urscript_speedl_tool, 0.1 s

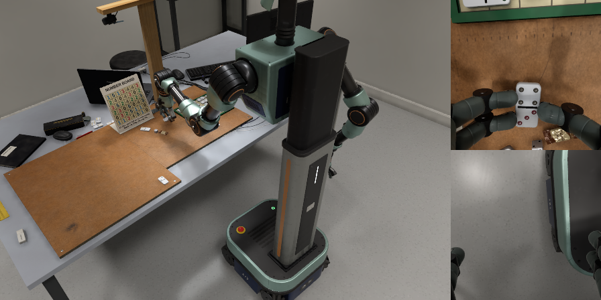R 461 1346 1333, 0 100 0, -84 0 -55, 126, tips 0 -75 146, 12 74 147, -12 74 147. L -313 1006 1457, -5 100 6, 61 8 -79, 17, tips 0 19 130, 12 -15 131, -12 -15 131. Base. Camera 1793, -2 64 77, 100 3 0

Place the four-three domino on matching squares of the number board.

speedl(in_tool([0.000, 0.006, -0.004, 0.00, 0.00, 0.00]), a=5) # right
rq_move(0) # right
set_thumb([0.000, 0.000, 0.000]) # right
set_index([0.000, 0.000, 0.000]) # right
set_middle([0.000, 0.000, 0.000]) # right
speedl(in_tool([-0.010, -0.001, 0.004, 0.00, 0.03, 0.00]), a=5) # left
rq_move(249) # left
set_thumb([0.000, 0.000, 0.000]) # left
set_index([0.000, 0.000, 0.000]) # left
set_middle([0.000, 0.000, 0.000]) # left
set_base([-0.032, -0.087, 0.03])
